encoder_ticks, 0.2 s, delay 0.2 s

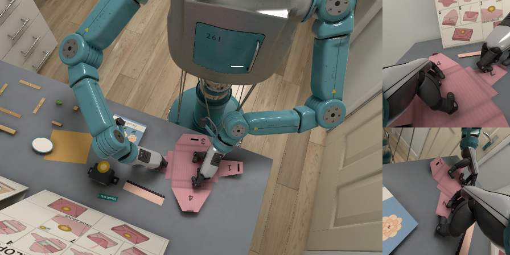R joints 57 38 -63 82 88 -67 -59, 483 -170 820, 0 -8 -100, -1 100 -8, 17, tips 17 25 106, 17 69 107, 6 44 74. L joints 46 23 -75 102 7 -61 99, 473 -26 819, 7 -50 -86, -99 -12 -1, 28, tips 16 -17 107, 16 -76 108, 6 -44 74. Torso joints 310. Base. Camera 718 -29 1733, -40 -3 -92, -19 98 5
2699,2485,1331,2986,3044,1281,1373,17,17,25,106,17,69,107,6,44,74,2574,2305,1198,3213,2126,1352,3173,28,16,-17,107,16,-76,108,6,-44,74,310,0,0,2048

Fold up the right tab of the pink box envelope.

2692,2486,1339,2984,3057,1287,1362,16,17,24,106,17,69,107,6,44,74,2565,2296,1191,3193,2113,1361,3177,31,15,-14,106,15,-78,109,6,-43,74,309,0,0,2048
